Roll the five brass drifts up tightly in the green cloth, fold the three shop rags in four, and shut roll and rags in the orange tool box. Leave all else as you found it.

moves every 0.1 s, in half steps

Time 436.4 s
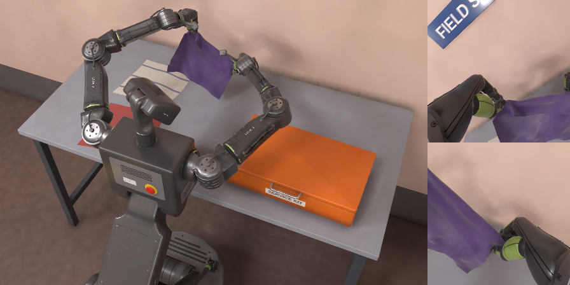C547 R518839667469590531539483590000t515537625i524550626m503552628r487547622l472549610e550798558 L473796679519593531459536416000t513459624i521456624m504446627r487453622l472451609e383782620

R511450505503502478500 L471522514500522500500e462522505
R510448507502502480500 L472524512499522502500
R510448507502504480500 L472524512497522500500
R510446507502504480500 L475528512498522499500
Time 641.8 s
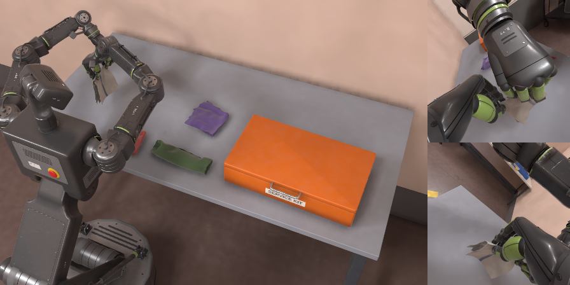C547 R365843661501600505408499539000t514536625i523551626m505552626r487548622l473549610e436805595 L373843680497599486408502539000t515466623i522451625m504457623r487453622l472451609e303807646

R502498497
hold
hold
R501498496
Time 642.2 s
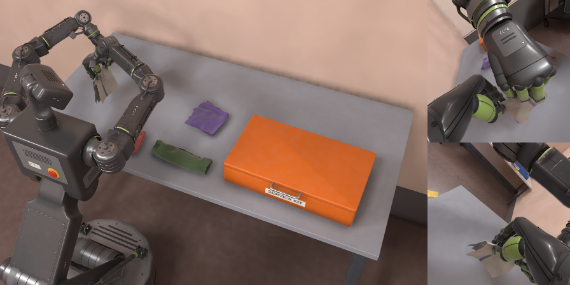C547 R365843661501600505408499539000t514536625i523551626m505552626r487548622l473549610e436805595 L373843680497599486408502539000t515466623i522451625m504457623r487453622l472451609e303807646

hold
hold
hold
hold
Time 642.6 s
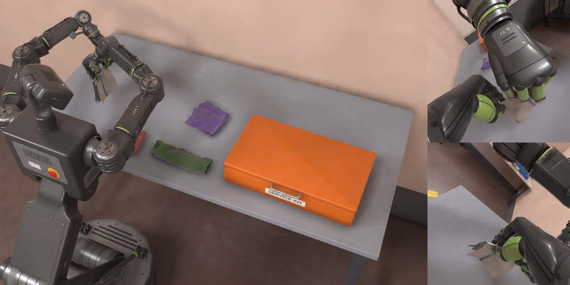C547 R365843661501600505408499539000t514536625i523551626m505552626r487548622l473549610e436805595 L373843680497599486408502539000t515466623i522451625m504457623r487453622l472451609e303807646

hold
hold
hold
hold
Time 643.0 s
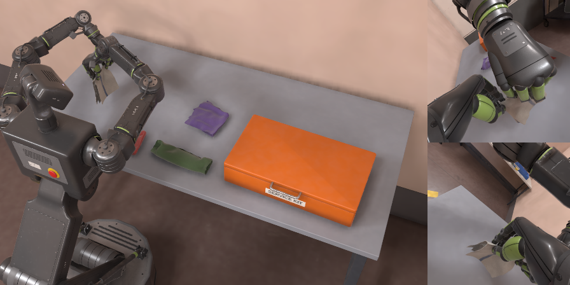C547 R365843661501600505408499539000t514536625i523551626m505552626r487548622l473549610e436805595 L373843680497599486408502539000t515466623i522451625m504457623r487453622l472451609e303807646

hold
hold
R502500497 L502498497502500501500
R508508496503500507500 L507506497503500507500
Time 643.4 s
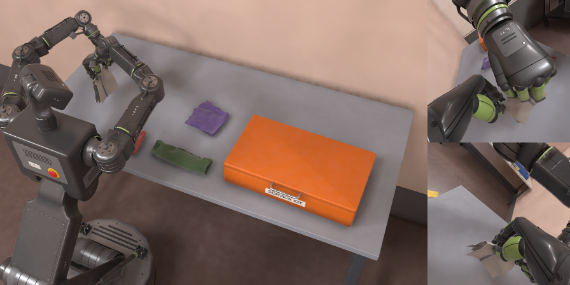C547 R365844661501600505408499539000t514536625i523551626m505552626r487548622l473549610e436805595 L373843680496599487408501539000t515466623i522451625m504457623r487453622l472451609e303807646

R515516493505500513500 L513516495506500512500
R524526490508500520500 L524528490511500520500
R532534486510500524500 L532536486512500525500
R540538482508500520500 L537538482508502520500
